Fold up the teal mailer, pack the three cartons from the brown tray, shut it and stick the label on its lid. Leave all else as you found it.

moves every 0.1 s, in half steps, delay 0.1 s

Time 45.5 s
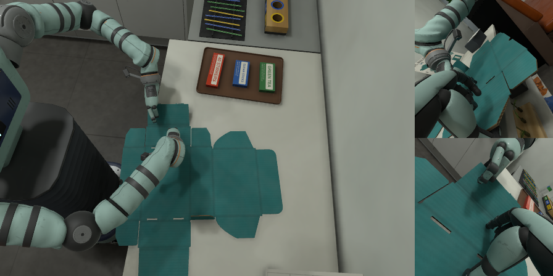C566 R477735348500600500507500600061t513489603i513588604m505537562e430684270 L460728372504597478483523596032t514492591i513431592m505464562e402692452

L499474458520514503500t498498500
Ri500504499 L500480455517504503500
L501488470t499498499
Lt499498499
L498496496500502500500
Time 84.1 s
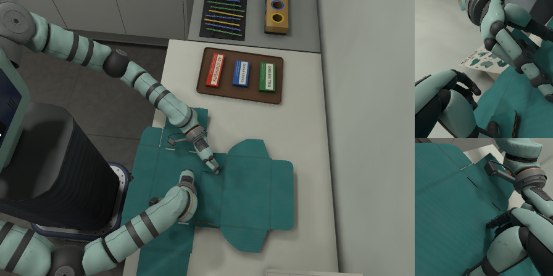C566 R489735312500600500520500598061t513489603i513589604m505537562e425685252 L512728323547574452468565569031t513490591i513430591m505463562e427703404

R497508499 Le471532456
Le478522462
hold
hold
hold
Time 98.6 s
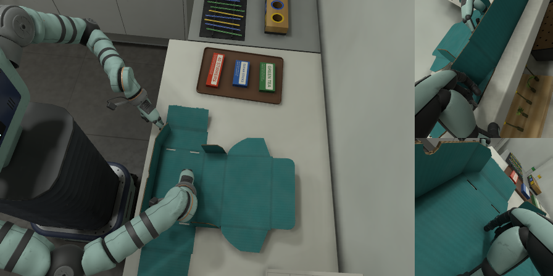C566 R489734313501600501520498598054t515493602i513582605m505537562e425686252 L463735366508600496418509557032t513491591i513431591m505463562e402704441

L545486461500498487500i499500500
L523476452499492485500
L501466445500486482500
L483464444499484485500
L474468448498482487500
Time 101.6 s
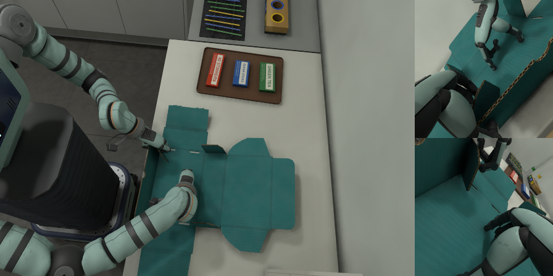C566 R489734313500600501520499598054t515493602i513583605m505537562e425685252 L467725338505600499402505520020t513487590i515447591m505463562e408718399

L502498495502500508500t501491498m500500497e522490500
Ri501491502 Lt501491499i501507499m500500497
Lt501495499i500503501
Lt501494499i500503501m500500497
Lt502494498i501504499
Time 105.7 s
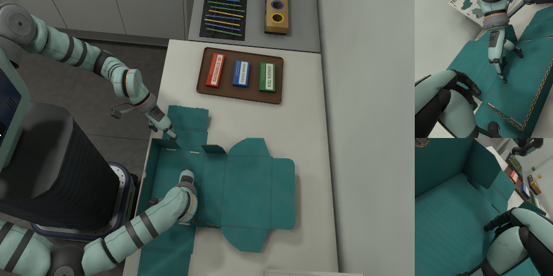C566 R489734313500600501520498598054t515493602i513583606m505537562e425686252 L473712348505599488418511557031t513491591i513430591m505464562e415710417

L518500531490534494500
L518500531489534492500
L518500531489534492500
L515500530492534493500e497492521
L517500529492534493500e501490515
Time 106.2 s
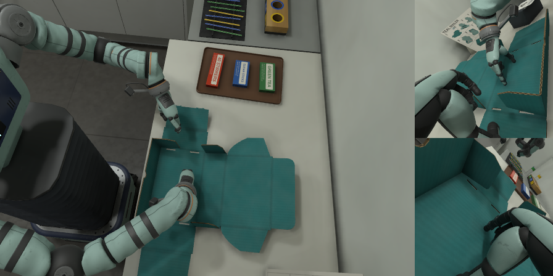C566 R489734313501600501520498598054t515493602i513582606m505537562e425686252 L478712356506597477442522579031t513491591i513430591m505464562e413707427

L517500529490536494500e505488511
L518498531490536494500e511486508
L518500531492534493500e516486505
Ri500492501 L517500529492534493500e521484501
L517500529492534493500e525482496
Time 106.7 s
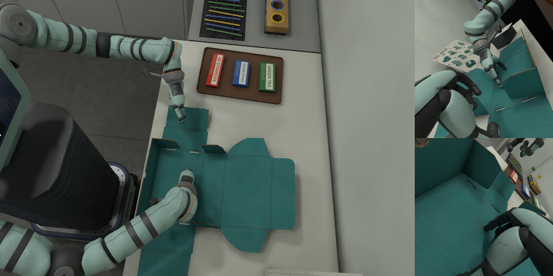C566 R489734313500600502520498598054t515493602i513582606m505537562e425686252 L483713365503594467474533591031t513491591i513430591m505464562e416703429

L518500531492534493500
L518504531492534493500
L516512532493534495500
L515526535493530495500
L514540536495522496500
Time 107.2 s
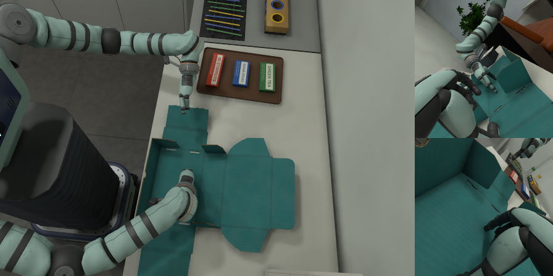C566 R489734313500600502520498598054t515493602i513582605m505537562e425686252 L488716374496591458506542591031t513491591i513430591m505464562e424698427

L508548529499512498500
L504544521
L500522509
hold
L499498498
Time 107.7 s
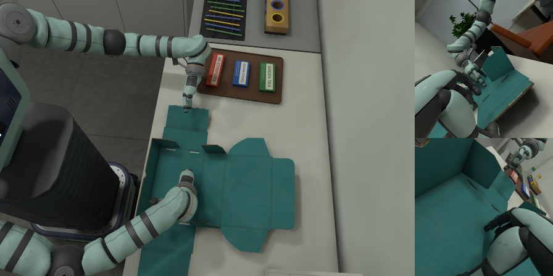C566 R489734313500600502520498598054t515493602i513582605m505537562e425686252 L489725379495591458511542590031t513491591i513430591m505464562e425697425

hold
hold
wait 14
L500514500t501497500i500504500
L500530500t501495500i500505500
L499534498i500505500
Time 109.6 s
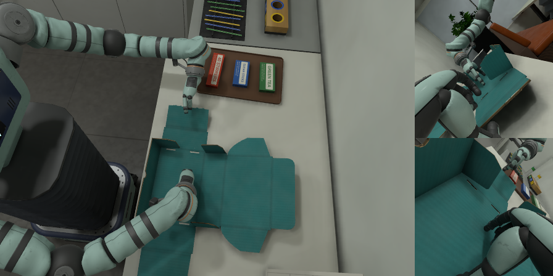C566 R489734313500600501520498598054t515493602i513582605m505537562e425686252 L489729379495591458511542590028t513489591i513433591m505464562e425698424

L499530498t501495500i501505500
L499516498i500505500
L498502496i500505500
L497496495i501505500
L499494494t500499499i501505500
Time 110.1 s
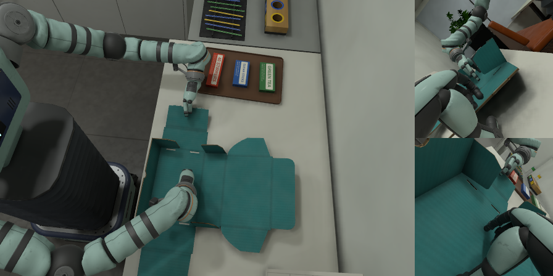C566 R489734313500600501520498598054t515493602i513582605m505537562e425686252 L489733379495591458511542590019t514483591i514441591m505464562e425699423

L499494494t500498499i501505500
L499494494t500496500i500505500
L499494494t500496500i500505500
L499494494t500496500i500505500
L499494494t501496500i501505500
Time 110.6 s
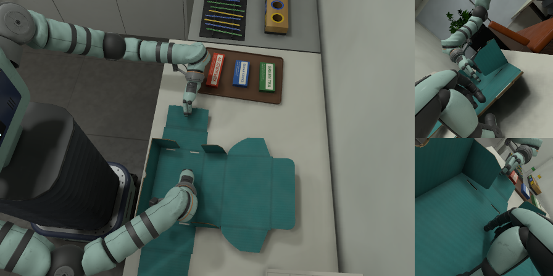C566 R489734313500600502520498598054t515493602i513582605m505537562e425686252 L489732377495591458511542590011t514479590i515448591m505464562e425699423

Lt501496500i501505500
L500494496t500496500i500505500
L499494494t500496500i500505500
L497494495t500496500i501505500
L499492494t500496500
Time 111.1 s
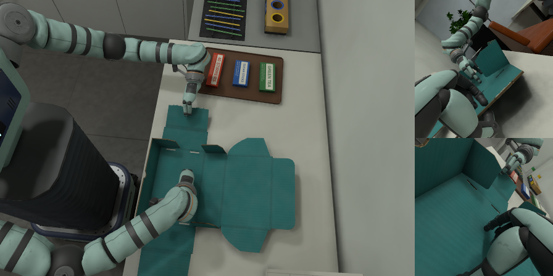C566 R489734313500600502520498598054t515493602i513582605m505537562e425686252 L489731376495591458511542590003t515474591i516455592m505464562e425699422

L498486487t501497498i501503498
L497480481t501493496i501506495m500500498
L496478479t501490494i501509493m500500497
L496478479
L497476481506500499500t501490496i501509495m500500497
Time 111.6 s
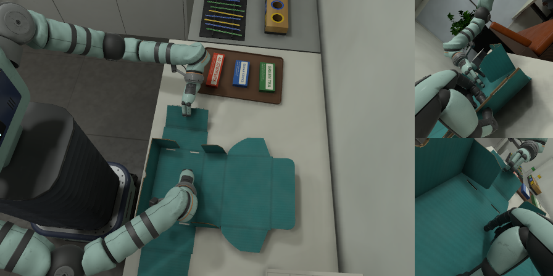C566 R489734313500600502520498598054t515493602i513582605m505537562e425686252 L488726372495591458511542590000t515471589i517458590m505464560e425699422

L498472483513500498500m500500497
L497468481519500497500i501509495
L496464479523500497500t501490496i501510494m500500497
L496462475528500497500
L497462468530500498500
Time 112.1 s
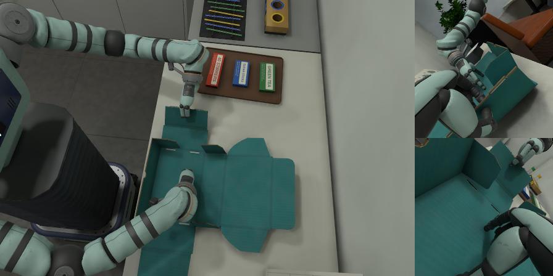C566 R489734313500600502520498598054t515493602i513582605m505537562e425686252 L487718367498597477512523597000t514471590i517459591m505463557e428695424

L496464466532500497500t502489495m500500498
L497464463529500496500e531470482
L495468460526500498500e529474474
L494472458521500498500m500500498
L495476455515500499500
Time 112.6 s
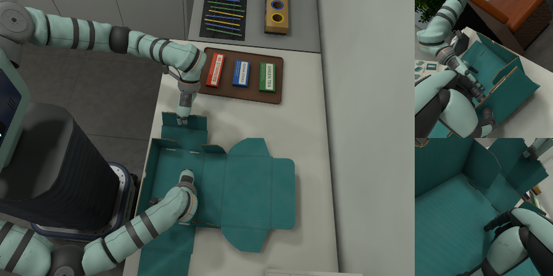C566 R489734313500600502520498598054t516493602i513582605m505537562e425686252 L486710357500600504512496599000t515471590i517459591m505462555e436687419

L495480455511500499500
L495484455
L494488458
L496494475
hold
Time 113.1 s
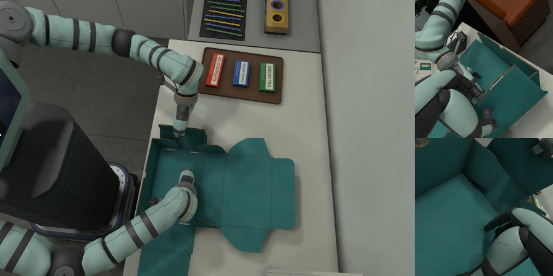C566 R489734313500600502520498598054t515493602i513582605m505537562e425686252 L485706347501600509512491599000t515471590i517459591m505462553e440683413

L499498498
hold
hold
hold
Ri501491501
hold
Ri501491502
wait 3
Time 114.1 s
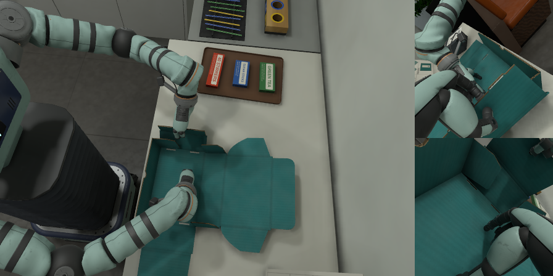C566 R489734313500600502520498598054t516493602i513582606m505537562e425686252 L485706347501600508512491599000t515471590i517459591m505462553e440683413

hold
Ri500492501
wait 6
Rt499504503i500493501 L499500498t501492497i501506496
Rt498509499i499490492 Lt500498499i500501499
Rt498516491i500488487 Lt500501500i500499500
Rt498517491i500488492 Lt500502500i500499500
Rt499517498i501494501m500500499 Lt500502500i500498500
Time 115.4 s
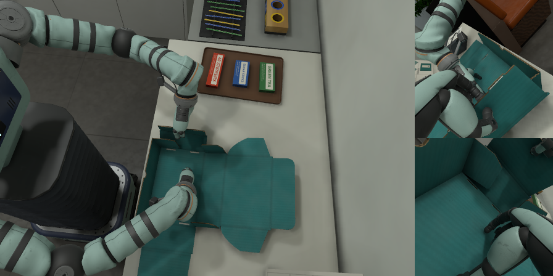C566 R489735312500600499520501598041t514500599i513571596m505537562e425686252 L485707347501600508512492599000t515472590i516458592m505462553e440684412

Rt500517496i502488499m500500497 Lt500503500i500498501
Rt500517496i502485496 Lt500507501i499491500m500500502
Rm500500497 Lt499512501i498485500m500500505
Rt500490498i499507497m500499500 Lt498518499i498481499m500501506
Rt499487498i498514498m500500503 Lt497521501i497481499m500501506
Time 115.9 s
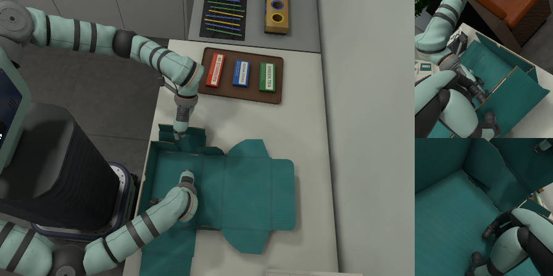C566 R489736312500600500520500598011t514523593i515556593m505537559e425686252 L485707347501600508512492599015t514482591i515447592m505463556e440684413

Rm500500504 Lt498524507i498481506
Ri499506499 Lt498526509i499482513m500500503
Lt495523503i500485513
Lt501512500i501489506
Lt502498502i501492500
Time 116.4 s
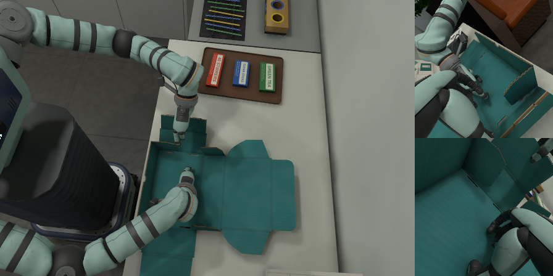C566 R489736312500600500520500598031t513510591i513570591m505537562e425686252 L485707347501600508512492599066t510518599i513416605m505463562e440684413

Lt504492505i500496499
Lt502492504
Lt501492503
Lt499493502
hold
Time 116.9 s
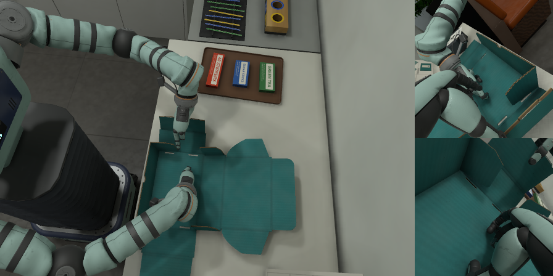C566 R489736312500600500520500598031t513510591i513570591m505537563e425686252 L485707347501600508512492599062t514512603i513411604m505463562e440683413

L499490503
L500468513t499497501
R501492497 L497452517502496499500
R505474488 L490460503504484503500t500501500
R507460478500504500500 L482476487506472504500t500503500
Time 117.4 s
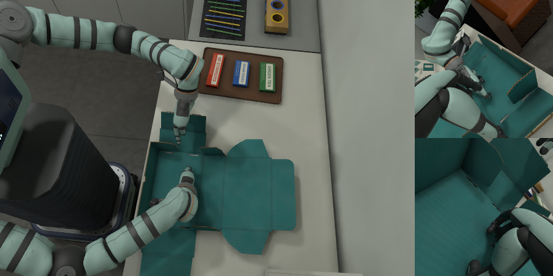C566 R490735312500600500520500598031t513510591i513570591m505537563e425685251 L485700349501600509509491599058t513507604i513411604m505463562e441679416

R502452470500512500500 L479494472506466504500
R494448462500520500500 L477508464507466505500
R486450460500528500500 L476512463507466505500e502510481
R480452461500534500500 L476512463506464504500t500501500
R477454460500534500500 L476512465507464505500
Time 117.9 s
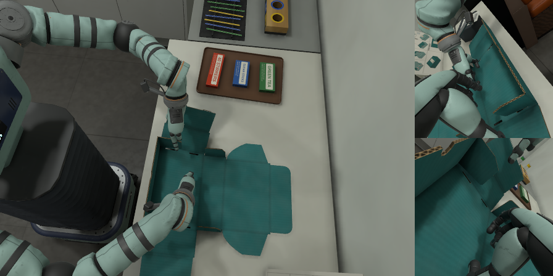C566 R489722302500600500538500592031t513510591i513570591m505537563e421679238 L480701341492599515477483596060t513510603i513411604m505463562e442679413

R473458460501534502500 L476512465507464505500
R459464460501534502500 L477512464508464503500
R444474457499534503500 L478514466508466503500
R427490454496534506500 L476512465507466505500
R415500456496532506500 L476512465507464505500
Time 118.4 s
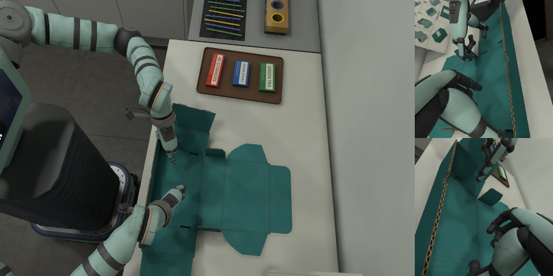C566 R477713291499600499567501574031t513510591i513570591m505537563e408673221 L473705331482597518447475581061t513511603i513411604m505463562e444677407

R410502456496530506500 L478512466506464504500e507498465
R408504457496532506500 L476512467506464504500e506498463
R408504457495532507500 L476512467506464504500e507492461
R411506458495530507500 L476512467507464505500e506490459
R416512458496528506500 L478516466507464505500
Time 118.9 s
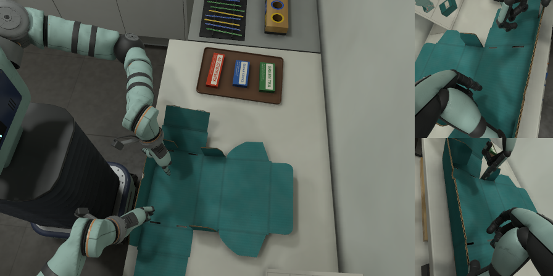C566 R452714278494600497586507550031t513510591i513570591m505537563e389665207 L467709321472594517424467555061t513511603i513411604m505463562e446675397

R427524463496522506500 L480526470506468504500
R459548476 L486544480504478503500
R486564489498498501500 L491560491503488501500
R497566495500494500500 L495562498
R501562493498494501500 L499554503
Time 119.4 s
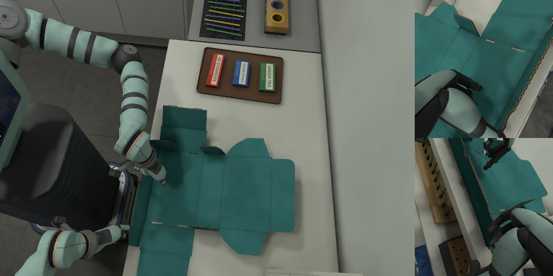C566 R440726271492600496591509541031t513510591i513569591m505537563e378668205 L463721315465593515415462536061t513511603i513411604m505463562e444680390

R501530497 L502540504497504499500
R498504501500498500500 L500526504499510498500
L499514507499520498500
L504508512500530500500
L506508512501536502500
